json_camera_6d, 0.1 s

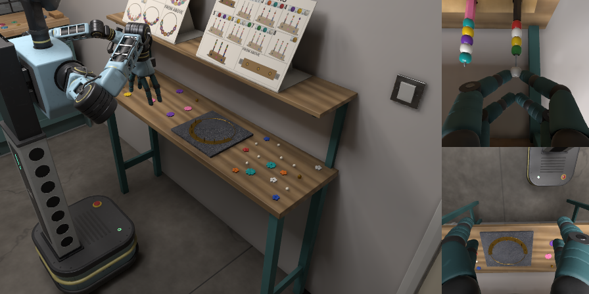R -273 -193 1354, -1 81 58, -66 -44 60, 112, tips 19 -66 131, 19 66 131, -19 66 131, -19 -66 131. L -464 -548 1997, 63 12 77, -66 -44 61, 9, tips 18 13 131, 19 -12 131, -19 -7 129, -19 7 129. Base. Camera 1706, 1 -81 -58
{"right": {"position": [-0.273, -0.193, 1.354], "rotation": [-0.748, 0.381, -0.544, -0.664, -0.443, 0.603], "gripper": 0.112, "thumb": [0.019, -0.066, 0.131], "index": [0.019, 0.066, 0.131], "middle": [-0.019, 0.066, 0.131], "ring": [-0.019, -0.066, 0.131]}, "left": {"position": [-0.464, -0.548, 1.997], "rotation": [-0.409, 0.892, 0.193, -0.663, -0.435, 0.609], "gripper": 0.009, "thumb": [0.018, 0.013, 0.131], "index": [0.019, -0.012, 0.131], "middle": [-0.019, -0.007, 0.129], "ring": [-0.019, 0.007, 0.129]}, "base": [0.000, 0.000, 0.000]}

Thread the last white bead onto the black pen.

{"right": {"position": [-0.273, -0.193, 1.354], "rotation": [-0.748, 0.381, -0.544, -0.664, -0.442, 0.603], "gripper": 0.112, "thumb": [0.019, -0.066, 0.131], "index": [0.019, 0.066, 0.131], "middle": [-0.019, 0.066, 0.131], "ring": [-0.019, -0.066, 0.131]}, "left": {"position": [-0.464, -0.545, 1.998], "rotation": [-0.409, 0.892, 0.191, -0.662, -0.435, 0.611], "gripper": 0.000, "thumb": [0.018, 0.009, 0.129], "index": [0.019, -0.004, 0.128], "middle": [-0.019, -0.005, 0.128], "ring": [-0.019, 0.005, 0.128]}, "base": [0.000, 0.000, 0.000]}
